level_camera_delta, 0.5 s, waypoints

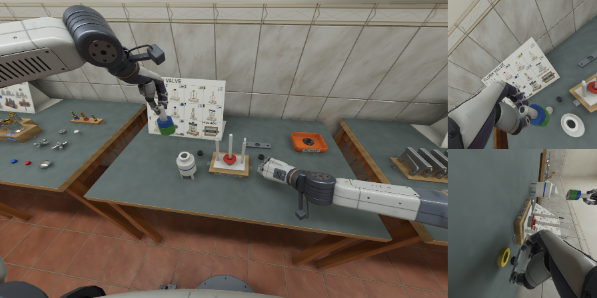R 190 492 382, 16 60 78, -98 -2 22, 33, tips 15 13 124, 15 80 125, 6 43 74, -10 40 66, -22 39 60. L -207 244 437, 0 100 0, -13 0 -99, 17, tips 16 -29 124, 24 -62 125, 6 -61 126, -10 -43 56, -22 -42 51. Base. Head 3 45. Camera 541, 0 70 71, 100 0 0

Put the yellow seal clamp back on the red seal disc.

R501538500500500500499t500500500i500500500m500500499r500500500l500500500 L500500500500500500485t500492498i499506498m500503498r500500500l500500500 B500500500 E499500
